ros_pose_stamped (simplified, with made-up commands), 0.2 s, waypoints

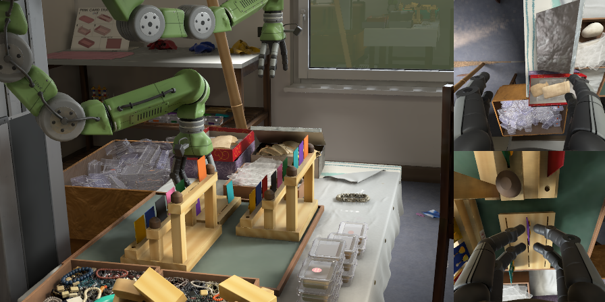R 355 73 90, 0 0 -100, -100 -3 0, 12, tips 18 -14 146, 18 14 146, -18 14 146, -18 -14 146. L 383 668 294, 0 0 -100, 0 -100 0, 126, tips 18 74 147, 18 -74 147, -18 -74 147, -18 74 147. Base. Camera 980 -1340 621, -34 90 -27, 94 35 -3
right_pose: {position: {x: 0.3549, y: 0.0734, z: 0.0903}, orientation: {x: 0.717, y: -0.697, z: 0.000, w: 0.001}}
right_gripper: {position: 0.0124}
right_thumb: {thumb_x: 0.0180, thumb_y: -0.0139, thumb_z: 0.1460}
right_index: {index_x: 0.0184, index_y: 0.0145, index_z: 0.1461}
right_middle: {middle_x: -0.0184, middle_y: 0.0140, middle_z: 0.1463}
right_ring: {ring_x: -0.0184, ring_y: -0.0141, ring_z: 0.1465}
left_pose: {position: {x: 0.3829, y: 0.6678, z: 0.2939}, orientation: {x: 1.000, y: 0.000, z: -0.001, w: 0.001}}
left_gripper: {position: 0.1261}
left_thumb: {thumb_x: 0.0184, thumb_y: 0.0740, thumb_z: 0.1466}
left_index: {index_x: 0.0184, index_y: -0.0741, index_z: 0.1465}
left_middle: {middle_x: -0.0184, middle_y: -0.0741, middle_z: 0.1465}
left_ring: {ring_x: -0.0184, ring_y: 0.0741, ring_z: 0.1465}
base: {forward: 0.0000, left: 0.0000, turn_left: 0.000}

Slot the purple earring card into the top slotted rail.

right_pose: {position: {x: 0.3557, y: 0.0743, z: 0.0767}, orientation: {x: 0.717, y: -0.697, z: 0.000, w: 0.000}}
right_gripper: {position: 0.0066}
right_thumb: {thumb_x: 0.0180, thumb_y: -0.0099, thumb_z: 0.1460}
right_index: {index_x: 0.0184, index_y: 0.0105, index_z: 0.1461}
right_middle: {middle_x: -0.0184, middle_y: 0.0100, middle_z: 0.1463}
right_ring: {ring_x: -0.0184, ring_y: -0.0091, ring_z: 0.1465}
left_pose: {position: {x: 0.3829, y: 0.6678, z: 0.2939}, orientation: {x: 1.000, y: 0.000, z: 0.000, w: 0.000}}
